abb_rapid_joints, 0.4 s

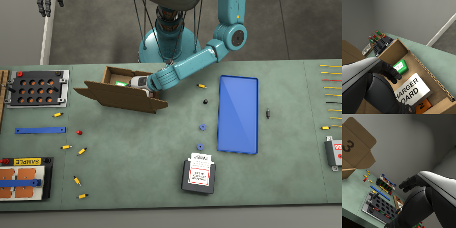R joints -24 40 16 135 46 -33 -1, 414 -290 193, 53 20 -82, 78 28 57, 96, tips 15 -12 123, 21 105 124, 4 106 125. L joints 37 29 -38 84 66 -65 -43, 500 145 50, 1 -3 -100, -39 92 -4, 65, tips 15 -7 124, 21 -86 125, 4 -86 125. Torso joints 355. Base. Camera 746 420 1007, -21 -12 -97, -48 87 0
T_ROB_R: MoveAbsJ [-23.7,40.5,15.6,135.0,46.2,-32.9,-1.4], vmax, fine, tool0;
T_ROB_R: g_MoveTo 96.0;
T_ROB_R: Set_thumb [14.9,-12.2,122.9];
T_ROB_R: Set_index [21.1,105.2,124.3];
T_ROB_R: Set_middle [3.8,106.5,125.1];
T_ROB_L: MoveAbsJ [37.5,29.1,-37.7,84.1,66.3,-65.1,-42.6], vmax, fine, tool0;
T_ROB_L: g_MoveTo 64.7;
T_ROB_L: Set_thumb [15.1,-6.6,124.3];
T_ROB_L: Set_index [21.3,-86.2,125.3];
T_ROB_L: Set_middle [4.0,-86.4,125.4];
Set_torso [354.7];
Set_base [0.0,0.0,0.0];

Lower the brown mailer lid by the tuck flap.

T_ROB_R: MoveAbsJ [0.7,39.5,6.4,135.4,45.6,-57.9,19.2], vmax, fine, tool0;
T_ROB_R: g_MoveTo 63.3;
T_ROB_R: Set_thumb [15.1,10.8,124.1];
T_ROB_R: Set_index [21.0,83.3,125.4];
T_ROB_R: Set_middle [3.8,87.5,125.0];
T_ROB_L: MoveAbsJ [41.4,32.7,-35.0,93.5,68.3,-72.8,-33.0], vmax, fine, tool0;
T_ROB_L: g_MoveTo 33.5;
T_ROB_L: Set_thumb [15.2,-23.5,124.4];
T_ROB_L: Set_index [21.3,-72.0,125.3];
T_ROB_L: Set_middle [4.0,-72.2,125.5];
